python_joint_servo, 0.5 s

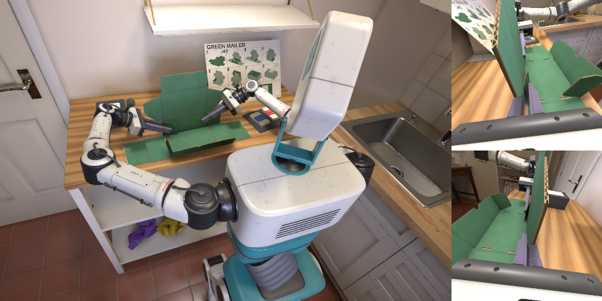R joints 72 10 -56 47 113 -74 -71, 591 82 50, -9 88 -47, 99 10 0, 2. L joints 88 53 -98 58 -25 77 -93, 570 253 40, 8 -86 -50, -100 -10 0, 11. Torso joints 308. Base. Camera -276 339 767, 65 -29 -71, -32 -94 9
right.servo_j([1.258, 0.167, -0.979, 0.818, 1.977, -1.292, -1.235])
right.gripper.move(0.002)
left.servo_j([1.540, 0.928, -1.713, 1.008, -0.430, 1.348, -1.616])
left.gripper.move(0.011)
torso.move(0.308)
base.move(0.000, 0.000, 0.000)

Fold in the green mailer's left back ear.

right.servo_j([1.255, 0.165, -0.978, 0.814, 1.977, -1.292, -1.243])
right.gripper.move(0.000)
left.servo_j([1.550, 0.939, -1.717, 1.017, -0.444, 1.350, -1.611])
left.gripper.move(0.050)
